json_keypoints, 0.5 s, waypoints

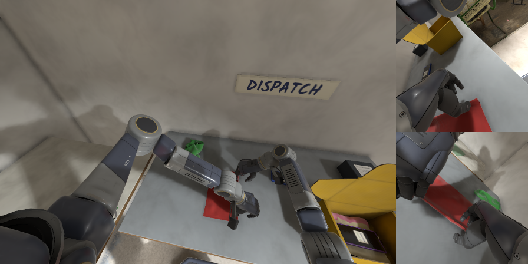R 515 -136 37, 0 6 -100, -1 100 6, 21, tips 15 22 124, 15 71 126, 7 44 74, -10 40 66, -22 39 60. L 352 -134 36, 0 6 -100, -6 100 6, 21, tips 15 -22 124, 15 -72 125, 6 -44 74, -10 -41 66, -22 -39 59. Base. Head 10 42. Camera 117 13 685, 73 13 -67, 17 -98 0
{"right": {"points": [515.4, -143.0, 156.7, 515.4, -156.3, 35.8, 515.0, -115.9, 38.1], "thumb": [15.3, 22.1, 124.3], "index": [15.0, 71.4, 125.5], "middle": [6.7, 43.7, 73.9], "ring": [-9.8, 40.2, 65.8], "little": [-21.6, 39.4, 59.5]}, "left": {"points": [351.1, -141.6, 155.5, 350.4, -113.9, 36.9, 352.9, -154.6, 34.4], "thumb": [15.3, -21.8, 124.1], "index": [15.0, -71.9, 124.8], "middle": [6.3, -43.6, 73.8], "ring": [-10.0, -40.5, 65.7], "little": [-21.6, -38.9, 59.4]}, "base": [0.0, 0.0, 0.000], "head": [0.175, 0.735]}

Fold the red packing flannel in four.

{"right": {"points": [519.3, -138.2, 186.6, 513.4, -154.4, 66.2, 519.4, -114.6, 67.3], "thumb": [15.4, 21.8, 124.3], "index": [14.9, 71.1, 125.5], "middle": [6.6, 43.3, 74.1], "ring": [-9.8, 40.1, 65.8], "little": [-21.4, 39.4, 59.7]}, "left": {"points": [357.8, -115.6, 185.9, 351.0, -93.0, 66.5, 360.6, -133.5, 65.5], "thumb": [15.3, -21.7, 124.7], "index": [15.4, -72.2, 125.6], "middle": [6.6, -43.4, 73.5], "ring": [-10.0, -40.6, 65.8], "little": [-21.1, -38.9, 58.7]}, "base": [-0.3, -0.5, 0.000]}
